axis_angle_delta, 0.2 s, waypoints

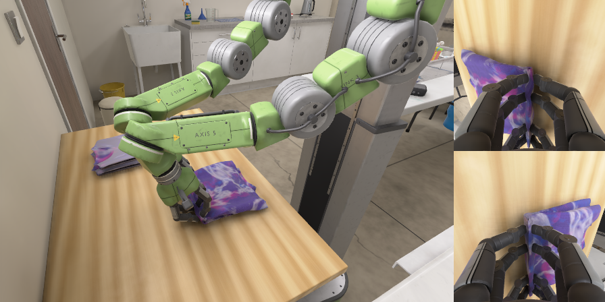R 438 -13 30, -36 -5 -93, -92 -13 37, 3, tips 19 -10 144, 18 9 145, -18 9 145, -18 -9 144. L 420 106 30, -36 -5 -93, 92 13 -36, 2, tips 18 11 144, 18 -7 144, -18 -9 145, -18 9 144. Base. Camera 495 544 518, -27 -78 -57, -95 32 1

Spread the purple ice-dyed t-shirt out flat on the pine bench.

right position: -0.3 -0.1 0.2; rotation: 0.28 -0.85 0.44 0.1; gripper: 0.0; thumb: 0.0 2.1 -1.2; index: 0.0 -3.2 -2.1; middle: 0.0 -3.3 -2.1; ring: 0.0 3.1 -2.0
left position: -0.3 -0.1 0.2; rotation: 0.37 -0.84 0.40 0.2; gripper: 0.0; thumb: 0.0 -2.2 -1.2; index: 0.0 3.1 -2.0; middle: 0.0 3.2 -2.1; ring: 0.0 -3.1 -2.0
base: -0.2 0.0 0.0
